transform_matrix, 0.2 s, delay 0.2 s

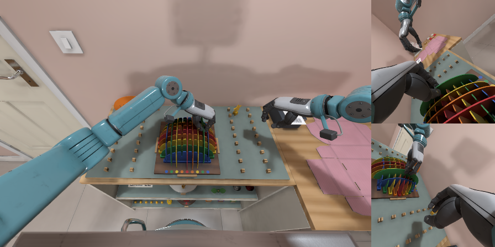R 449 -298 215, 11 9 -99, 77 63 14, 20, tips 15 30 124, 21 64 125, 4 64 125. L 464 -72 155, -3 -10 -99, -1 99 -10, 0, tips 15 -38 124, 21 -53 126, 4 -53 125. Base. Head 0 52. Camera 121 0 625, 61 0 -79, 0 -100 0
right matrix: -0.632 0.767 0.110 0.449 0.775 0.626 0.092 -0.298 0.002 0.143 -0.990 0.215; gripper: 0.020; thumb: 0.015 0.030 0.124; index: 0.021 0.064 0.125; middle: 0.004 0.064 0.125
left matrix: -1.000 -0.008 -0.028 0.464 -0.005 0.995 -0.102 -0.072 0.029 -0.102 -0.994 0.155; gripper: 0.000; thumb: 0.015 -0.038 0.124; index: 0.021 -0.053 0.126; middle: 0.004 -0.053 0.125
base: 0.000 0.000 0.000
head: -0.001 0.908

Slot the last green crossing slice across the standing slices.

right thumb: 0.015 0.029 0.124
left matrix: -1.000 -0.008 -0.028 0.464 -0.005 0.995 -0.102 -0.072 0.029 -0.102 -0.994 0.156; gripper: 0.018; thumb: 0.015 -0.029 0.124; index: 0.021 -0.067 0.126; middle: 0.004 -0.064 0.125
head: -0.003 0.907
